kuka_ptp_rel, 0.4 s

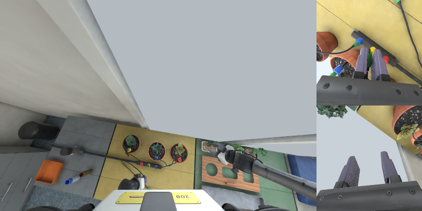R joints -39 81 -27 129 14 -29 34, 203 -357 301, 32 27 -91, -64 77 0, 44. L joints -52 12 -22 114 15 -53 21, 7 97 168, 1 -41 -91, -13 91 -41, 12. Torso joints 719. Base. Head 0 69. Camera 216 0 1023, 36 0 -93, 0 -100 0

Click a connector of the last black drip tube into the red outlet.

R: PTP_REL {A1 0.04, A2 -0.03, A3 -0.02, A4 0.00, A5 0.04, A6 -0.02, A7 -0.05}
L: PTP_REL {A1 0.79, A2 5.01, A3 -1.49, A4 2.33, A5 -4.92, A6 6.12, A7 -6.32}
L: GRIP(0.4)
